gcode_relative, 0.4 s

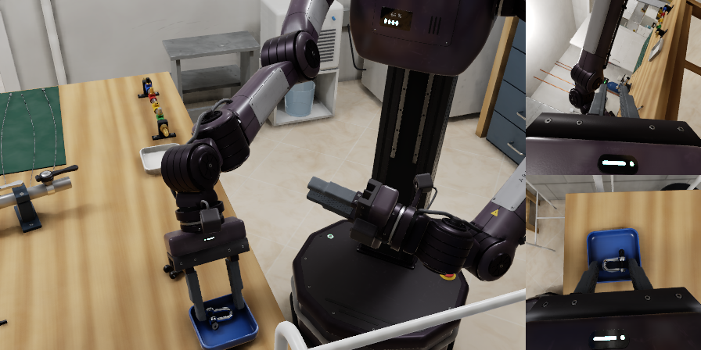R 778 -86 22, 32 37 -87, 76 -65 0, 48. L 585 -18 128, -2 -99 14, -32 -12 -94, 20. Camera 1267 219 665, -73 -36 -58, -44 90 1

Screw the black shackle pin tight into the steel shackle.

T1 G91 G1 X0.1 Y0.1 Z8.9
